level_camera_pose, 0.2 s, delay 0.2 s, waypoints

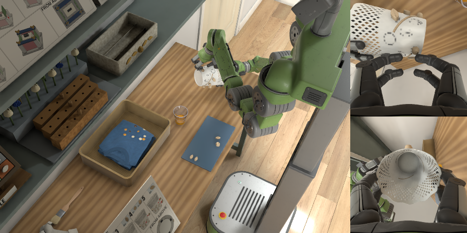R 273 1446 1433, -89 -13 -43, -7 98 -16, 112, tips 18 -64 147, 18 64 147, -18 64 147, -18 -62 147. L 182 1370 1417, -15 94 31, -90 0 -44, 22, tips 18 19 130, 18 -19 131, -18 -19 131, -18 19 131. Base. Camera 1606, 2 78 62, 100 -3 0
R568861608411487457493598484112t500500500i500500500m500500500r500500500 L546843604485594531410500456022t500500500i500500500m500500500r500500500 B500500500

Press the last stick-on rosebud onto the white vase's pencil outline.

R568861608411486457492598485097t500526503i502458501m502456501r502537501 L544842603485594531411501455023i500499500m500500499
